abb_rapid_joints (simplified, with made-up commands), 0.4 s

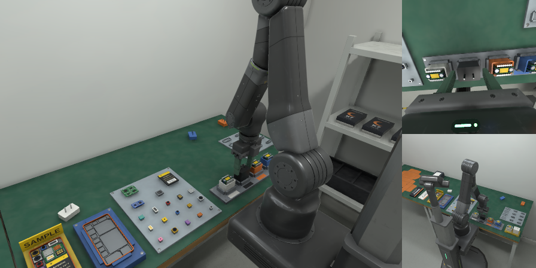R joints 8 31 129 0 20 -8, 302 -101 72, 0 0 -100, 0 -100 0, 63. Torso joints 475. Base. Camera -154 569 643, 63 -61 -48, -66 -74 6
MoveAbsJ [8.0,30.7,129.3,-0.5,20.0,-7.7], v10, fine, tool0;
g_MoveTo 62.7;
Set_torso [474.7];
Set_base [0.0,0.0,0.0];

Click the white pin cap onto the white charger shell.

MoveAbsJ [7.9,27.6,128.9,-0.4,23.5,-7.6], v40, fine, tool0;
Set_base [0.0,0.1,0.0];
